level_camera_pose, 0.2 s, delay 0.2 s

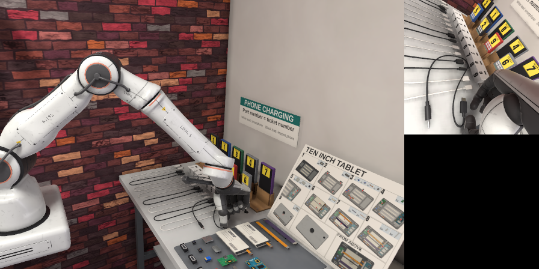R 107 652 970, 10 99 -9, 33 5 94, 4, tips 24 48 154, 26 85 156, 9 62 106, -14 57 94, -31 55 84. Base. Camera 662, 1 32 95, 100 -3 0
R527663493510599491533505594004t500500500i500500500m500500500r500500500l500500500 B500500500

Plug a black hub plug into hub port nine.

R528661492481598507536501593004t500500501
